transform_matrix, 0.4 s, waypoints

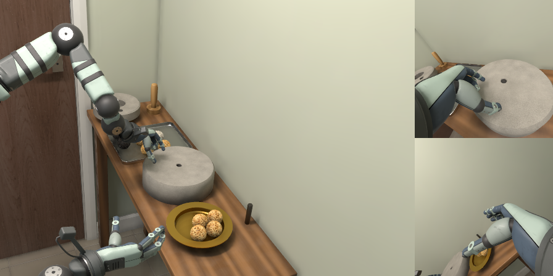R 515 -218 290, 32 95 5, 95 -31 -3, 81, tips 13 -10 103, 18 89 104, 3 90 105, -11 90 102. L 571 299 125, 51 -19 -84, -40 -92 -3, 41, tips 12 -2 104, 12 -76 105, 5 -37 62, -8 -34 55. Base. Camera 520 -959 974, 14 84 -52, 99 -10 9
right matrix: 0.015 0.949 0.315 0.515 -0.056 -0.314 0.948 -0.218 0.998 -0.031 0.048 0.290; gripper: 0.081; thumb: 0.013 -0.010 0.103; index: 0.018 0.089 0.104; middle: 0.003 0.090 0.105; ring: -0.011 0.090 0.102
left matrix: 0.763 -0.398 0.509 0.571 -0.350 -0.917 -0.193 0.299 0.543 -0.031 -0.839 0.125; gripper: 0.041; thumb: 0.012 -0.002 0.104; index: 0.012 -0.076 0.105; middle: 0.005 -0.037 0.062; ring: -0.008 -0.034 0.055
base: 0.000 0.000 0.000

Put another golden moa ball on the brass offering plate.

right matrix: 0.014 0.949 0.315 0.515 -0.055 -0.314 0.948 -0.217 0.998 -0.030 0.048 0.291
left matrix: 0.840 -0.201 0.503 0.513 -0.200 -0.978 -0.056 0.449 0.504 -0.054 -0.862 0.095; gripper: 0.042; thumb: 0.013 -0.002 0.104; index: 0.013 -0.076 0.105
